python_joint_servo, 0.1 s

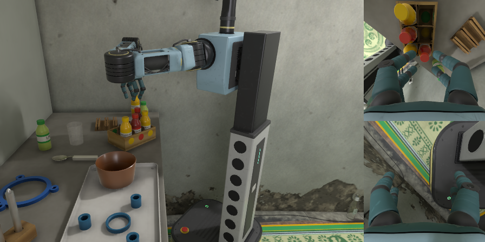R joints -19 12 -30 36 -162 27 105, -9 -257 431, -25 0 -97, 0 100 0, 112, tips 19 -66 131, 19 66 131, -19 66 131, -19 -66 131. L joints 76 73 -73 131 -90 96 52, 363 252 1003, 0 0 -100, 100 -9 0, 31, tips 19 24 131, 19 -23 131, -19 -23 131, -19 24 131. Torso joints 722. Base. Camera -468 1078 1359, 52 -77 -38, -82 -57 3
right.servo_j([-0.330, 0.211, -0.528, 0.629, -2.830, 0.469, 1.839])
right.gripper.move(0.112)
right.move_thumb(0.019, -0.066, 0.131)
right.move_index(0.019, 0.066, 0.131)
right.move_middle(-0.019, 0.066, 0.131)
right.move_ring(-0.019, -0.066, 0.131)
left.servo_j([1.334, 1.276, -1.269, 2.286, -1.571, 1.676, 0.909])
left.gripper.move(0.031)
left.move_thumb(0.019, 0.024, 0.131)
left.move_index(0.019, -0.023, 0.131)
left.move_middle(-0.019, -0.023, 0.131)
left.move_ring(-0.019, 0.024, 0.131)
torso.move(0.722)
base.move(0.000, 0.000, 0.000)

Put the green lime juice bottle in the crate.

right.servo_j([-0.337, 0.215, -0.527, 0.643, -2.833, 0.474, 1.843])
left.servo_j([1.354, 1.008, -1.340, 2.166, -1.641, 1.672, 1.049])
left.move_thumb(0.019, 0.023, 0.131)
left.move_index(0.019, -0.024, 0.131)
torso.move(0.721)
